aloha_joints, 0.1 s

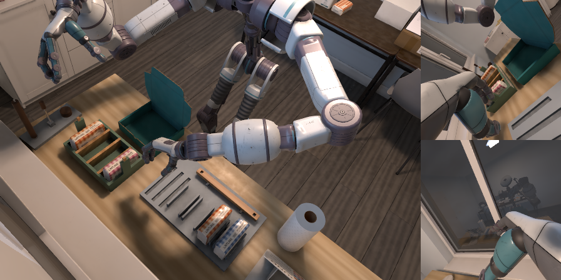R joints 81 18 -13 99 56 -82 56, 819 -57 588, 9 82 -56, 99 -3 13, 119, tips 21 -14 152, 30 130 154, 6 130 155. L joints 111 54 -107 103 112 -30 -64, 726 142 173, 36 -10 -93, 0 99 -10, 55, tips 21 -20 153, 34 -95 154, 9 -96 155. Torso joints 490. Camera 1156 614 1230, -51 -31 -81, -64 76 11
[1.946, 0.940, -1.870, 1.796, 1.952, -0.518, -1.118, 0.46, 0.021, -0.020, 0.153, 0.034, -0.095, 0.154, 0.009, -0.096, 0.155, 1.407, 0.316, -0.226, 1.730, 0.975, -1.437, 0.969, 1.00, 0.021, -0.014, 0.152, 0.030, 0.130, 0.154, 0.006, 0.130, 0.155, 0.490]

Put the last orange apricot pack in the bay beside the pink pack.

[1.908, 1.031, -1.823, 1.784, 2.034, -0.583, -1.253, 0.46, 0.021, -0.021, 0.153, 0.034, -0.095, 0.154, 0.009, -0.096, 0.155, 1.405, 0.316, -0.226, 1.731, 0.975, -1.437, 0.968, 1.00, 0.021, -0.014, 0.152, 0.030, 0.130, 0.154, 0.006, 0.130, 0.155, 0.491]
